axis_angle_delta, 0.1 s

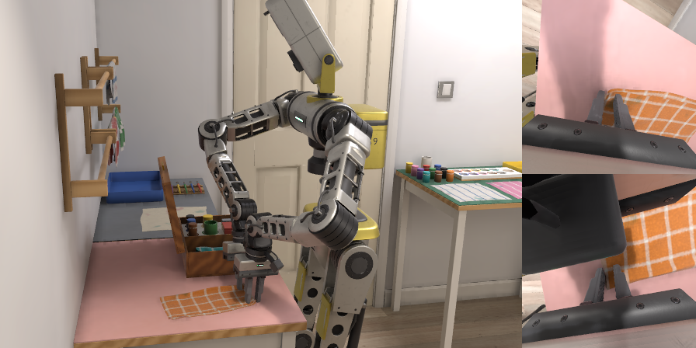R 285 103 15, 3 23 -97, 99 16 7, 17. L 277 180 14, 7 -6 -100, 99 16 6, 18. Base. Camera 573 1535 716, -22 -94 -25, -98 22 2

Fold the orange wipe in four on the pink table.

right position: 0.6 0.1 -0.2; rotation: 0.18 -0.98 0.00 1.6; gripper: 1.2
left position: 0.5 0.2 -0.2; rotation: 0.04 -1.00 0.00 1.1; gripper: 1.2
base: 0.0 0.0 0.0
